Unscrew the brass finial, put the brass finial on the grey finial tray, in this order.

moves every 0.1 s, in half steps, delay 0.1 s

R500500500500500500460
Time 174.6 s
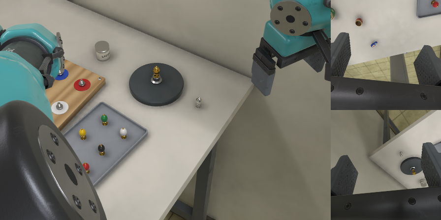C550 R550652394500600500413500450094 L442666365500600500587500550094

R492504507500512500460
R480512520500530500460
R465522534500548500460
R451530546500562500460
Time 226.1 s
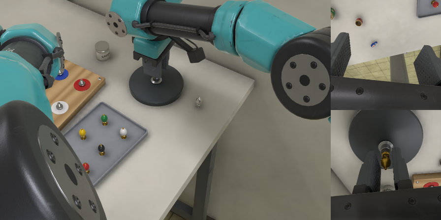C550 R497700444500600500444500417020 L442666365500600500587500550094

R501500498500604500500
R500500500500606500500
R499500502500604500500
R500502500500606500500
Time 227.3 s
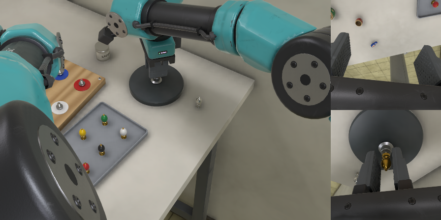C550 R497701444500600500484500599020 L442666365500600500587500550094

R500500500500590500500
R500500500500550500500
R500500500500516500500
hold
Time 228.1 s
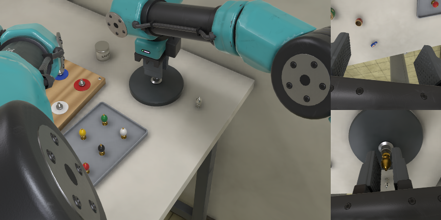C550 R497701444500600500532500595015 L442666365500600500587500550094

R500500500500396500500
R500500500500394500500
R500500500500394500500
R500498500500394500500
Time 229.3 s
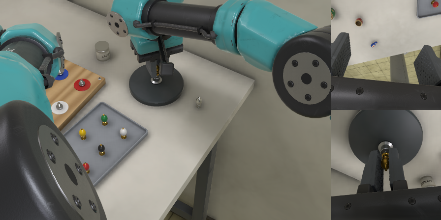C550 R497701444500600500411500454012 L442666365500600500587500550094

R500498500500396500500
R500498500500396500500
R500498500501394498500
R500498500501396498500
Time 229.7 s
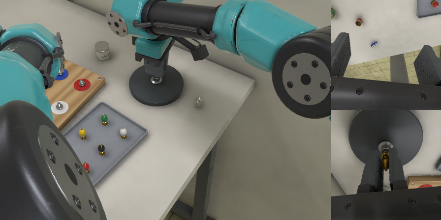C550 R497701444500600500471500404012 L442666365500600500587500550094

R500498500500396500500
R500498500500396500500
R500498500500396500500
R498498499500394500500
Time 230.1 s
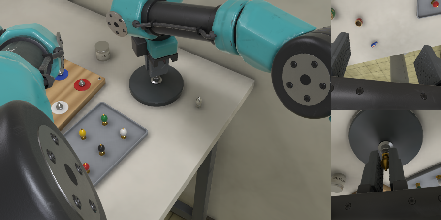C550 R497701444500600500548500412012 L442666365500600500587500550094

R500496500500394500500
R500496500500396500500
R500496500502396501500
R500496500502396501500
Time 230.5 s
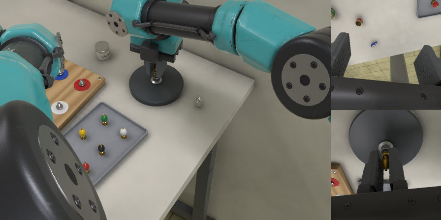C550 R497700444500600500596500473012 L442666365500600500587500550094

R500496500500394500500
R500496500501394498500
R500496500500422500500
R500496500500466500500
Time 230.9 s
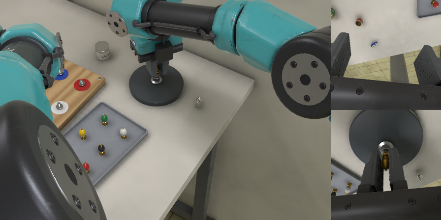C550 R497700444500600500587500549012 L442666365500600500587500550094

hold
hold
R500496500500544500510
R500496500500588500508
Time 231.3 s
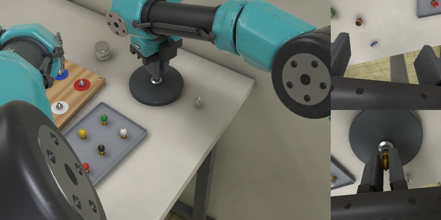C550 R497700444500600500579500562012 L442666365500600500587500550094

R500500500500604500500
R501504498500604500500
R501502498499606502500
R500500500499606502500
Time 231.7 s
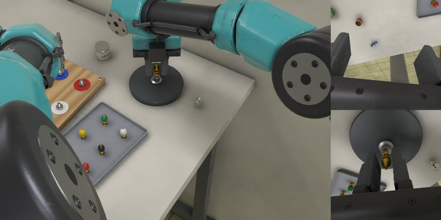C550 R497700444500600500600500495020 L442666365500600500587500550094

R500500500500604500500
R498502499500602500500
R500500500500604500500
R500500500500604500500
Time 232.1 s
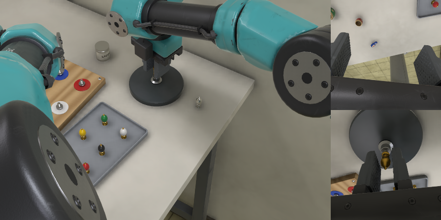C550 R497700444500600500566500425020 L442666365500600500587500550094

R500500500499606502500
R500502500499604502500
R500500500500604500500
R500500500500604500500
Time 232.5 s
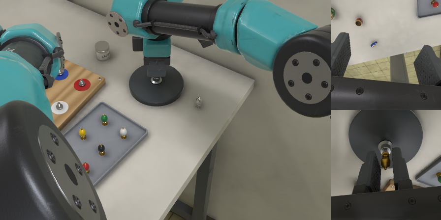C550 R497700444500600500493500400020 L442666365500600500587500550094

R500500500499604502500
R500500500499604502500
R500500500500604500500
R500500500500606500500
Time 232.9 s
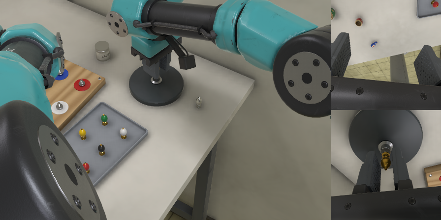C550 R497700444500600500424500435020 L442666365500600500587500550094

R500502500499604502500
R500500500499606502500
R500500500500606500500
R500500500500604500500
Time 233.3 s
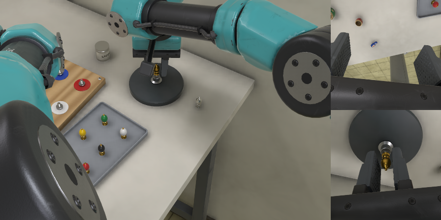C550 R497700444500600500400500510020 L442666365500600500587500550094

R500500500499604502500
R500500500499604502500
R500500500500604500500
R500500500500604500500
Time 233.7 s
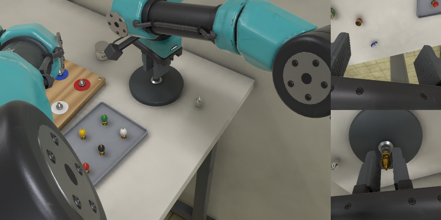C550 R497700444500600500437500578020 L442666365500600500587500550094

R500500500500604500500
R500500500500604500500
R500500500499604502500
R500500500499576502500
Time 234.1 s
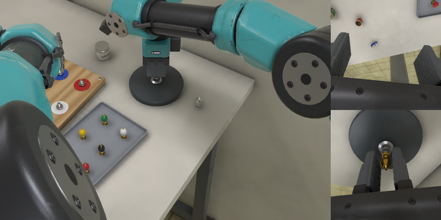C550 R497700444500600500511500599020 L442666365500600500587500550094

R500500500500536500500
hold
hold
R500500500500492500486
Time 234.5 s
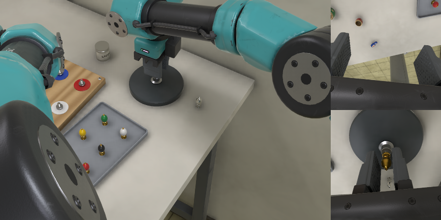C550 R497700444500600500545500589020 L442666365500600500587500550094

R500500500500456500500
R500500500500416500500
R500500500500398500500
R500500500500394500500
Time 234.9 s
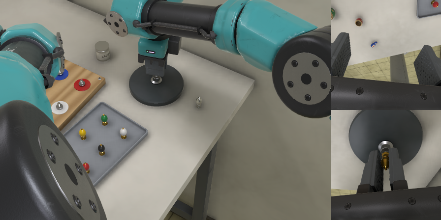C550 R497700444500600500514500599012 L442666365500600500587500550094

R500500500501396498500
R500500500501396498500
R498500499500394500500
R498500499500394500500
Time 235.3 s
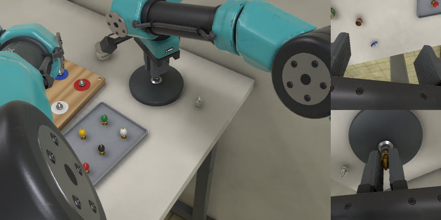C550 R497700444500600500439500579012 L442666365500600500587500550094

R500500500500394500500
R500500500500396500500
R500498500500396500500
R500498500500396500500
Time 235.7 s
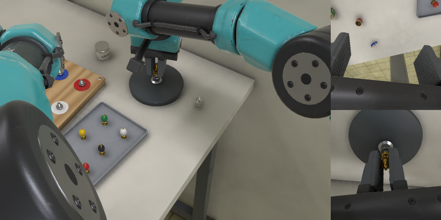C550 R497700444500600500401500512012 L442666365500600500587500550094

R500498500500396500500
R500498500501394498500
R500498500501394498500
R500498500500394500500
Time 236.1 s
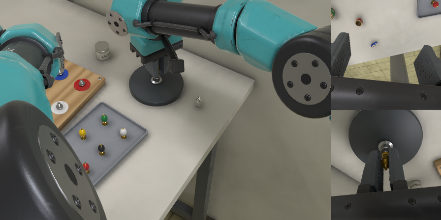C550 R497700444500600500422500437012 L442666365500600500587500550094

R500498500500394500500
R500498500501396498500
R500498500501396498500
R500498500500394500500
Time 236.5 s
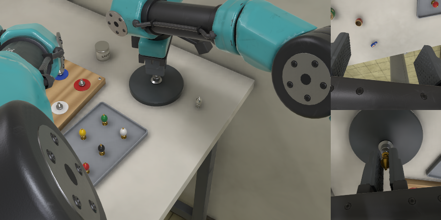C550 R497700444500600500490500401012 L442666365500600500587500550094

R500498500500394500500
R500498500500396500500
R500498500500396500500
R500498500500394500500
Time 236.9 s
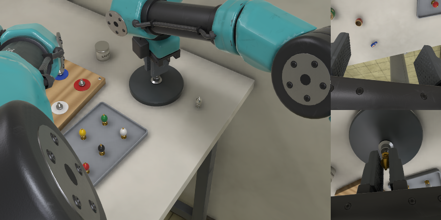C550 R497700444500600500564500423012 L442666365500600500587500550094

R500498500502394501500
R500498500502396501500
R500496500501396498500
R500496500501394498500
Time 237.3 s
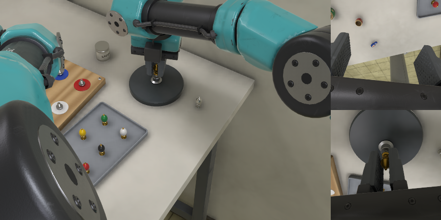C550 R497700444500600500600500492012 L442666365500600500587500550094

R500496500500396500500
R500500500500424500500
R500502500500466500500
hold
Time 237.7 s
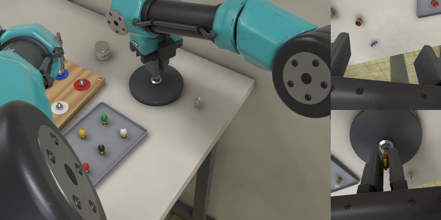C550 R497699444500600500581500559012 L442666365500600500587500550094

hold
hold
R500494500
R498486496
R489484484500506500500
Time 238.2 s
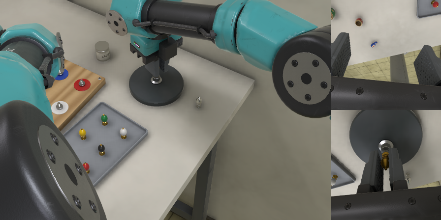C550 R497699444500600500578500562012 L442666365500600500587500550094

R480490470500514500500
R466496449500520500500
R453498432500526500500
R444502421500526500500
